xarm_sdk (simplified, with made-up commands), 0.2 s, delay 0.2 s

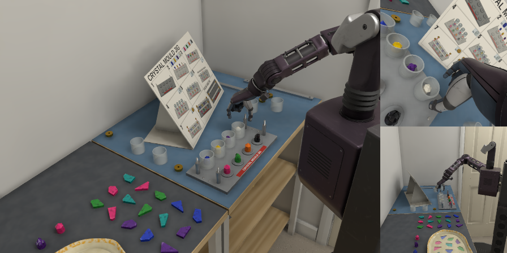R 501 0 80, 0 0 -100, 69 72 0, 38, tips 13 5 105, 12 74 105, 5 36 62, -8 34 53, -18 33 48. Base. Camera -375 555 759, 76 -32 -57, -42 -90 -6
arm.set_servo_cartesian([500.5, -0.1, 79.9, -179.9, 0.1, 136.1])
arm.set_gripper_position(398)
arm.move_thumb(12.6, 4.7, 104.6)
arm.move_index(12.3, 73.9, 105.4)
arm.move_middle(5.4, 36.3, 62.1)
arm.move_ring(-8.0, 34.0, 53.3)
arm.move_little(-17.7, 32.8, 48.5)
base.move(0.0, 0.0, 0.0)

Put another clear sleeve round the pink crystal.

arm.set_servo_cartesian([567.2, -72.7, 88.0, -179.9, -0.1, 136.0])
arm.set_gripper_position(410)
arm.move_thumb(12.4, 4.4, 104.6)
arm.move_index(12.4, 74.2, 105.4)
arm.move_middle(5.4, 36.3, 62.2)
arm.move_ring(-8.0, 34.0, 55.0)
arm.move_little(-17.3, 32.5, 49.3)
